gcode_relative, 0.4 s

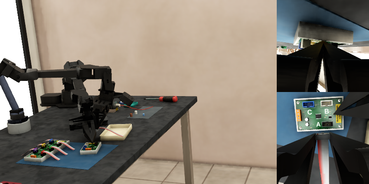R 477 -217 943, -25 -4 -97, -16 99 0, 16. L 434 -193 878, 40 -76 -52, 88 47 -1, 0. Camera 1043 -1554 1376, -28 93 -22, 96 27 -9

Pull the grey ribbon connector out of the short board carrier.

T1 G91 G1 X5.7 Y13.6 Z14.3 A1.9 B-1.4 C12.3 S5.9
T2 G91 G1 X0.2 Y0.4 Z0.4 A-0.6 B0.1 C0.3 S0.0
